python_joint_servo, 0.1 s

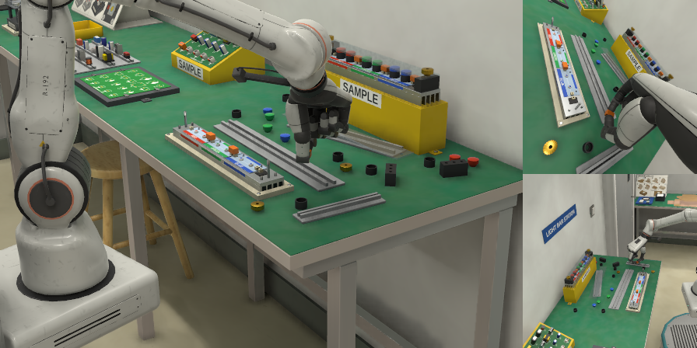R joints 37 0 117 27 65 -108, 512 -168 74, 3 2 -100, 87 49 4, 0, tips 24 51 154, 26 81 156, 9 64 89, -14 61 79, -31 59 72. Torso joints 334. Base. Camera -604 -1176 688, 64 66 -39, 71 -71 -3
arm.servo_j([0.651, -0.001, 2.035, 0.477, 1.129, -1.887])
arm.gripper.move(0.000)
arm.move_thumb(0.024, 0.051, 0.154)
arm.move_index(0.026, 0.081, 0.156)
arm.move_middle(0.009, 0.064, 0.089)
arm.move_ring(-0.014, 0.061, 0.079)
arm.move_little(-0.031, 0.059, 0.072)
torso.move(0.334)
base.move(0.000, 0.000, 0.000)

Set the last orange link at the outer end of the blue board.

arm.servo_j([0.595, -0.133, 2.153, 0.511, 0.974, -1.660])
arm.move_thumb(0.025, 0.056, 0.152)
arm.move_index(0.027, 0.076, 0.154)
arm.move_ring(-0.015, 0.062, 0.079)
